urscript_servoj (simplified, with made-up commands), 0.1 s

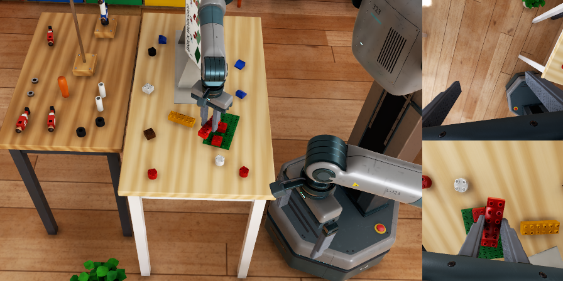R joints 67 41 -88 106 -111 82 35, 557 -204 86, 1 0 -100, 52 -86 1, 30. L joints 106 52 -95 91 100 -98 39, 635 370 403, 0 0 -100, 0 -100 0, 128. Torso joints 761. Base. Camera 1077 724 1365, -31 -53 -79, -89 44 5
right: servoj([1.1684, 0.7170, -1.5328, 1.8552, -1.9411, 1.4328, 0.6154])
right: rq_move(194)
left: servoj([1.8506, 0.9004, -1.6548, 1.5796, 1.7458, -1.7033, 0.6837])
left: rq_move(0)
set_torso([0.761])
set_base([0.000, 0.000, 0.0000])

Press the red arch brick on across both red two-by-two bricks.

right: servoj([1.1556, 0.7504, -1.5806, 1.9616, -1.9718, 1.4177, 0.4398])
right: rq_move(214)
left: servoj([1.8509, 0.8997, -1.6548, 1.5783, 1.7456, -1.7035, 0.6830])
set_base([0.000, 0.000, 0.0004])
